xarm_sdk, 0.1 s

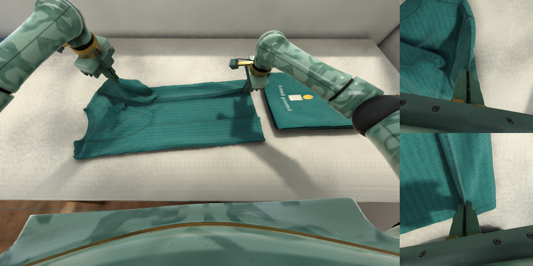R 592 -214 834, 25 2 -97, 97 8 25, 2. L 593 277 908, 15 -6 -99, 92 -36 16, 3. Base. Camera 148 -3 1310, 46 -2 -89, -5 -100 0
right.set_servo_cartesian([592.1, -213.6, 833.6, 165.6, -0.1, 94.5])
right.set_gripper_position(19)
left.set_servo_cartesian([592.5, 276.8, 907.7, 170.6, -0.2, 68.6])
left.set_gripper_position(20)
base.move(0.0, 0.0, 0.0)

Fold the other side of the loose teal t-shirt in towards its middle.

right.set_servo_cartesian([587.4, -213.3, 833.9, 164.2, 0.0, 94.5])
right.set_gripper_position(0)
left.set_servo_cartesian([576.2, 282.9, 911.0, 169.5, -0.1, 66.1])
left.set_gripper_position(2)
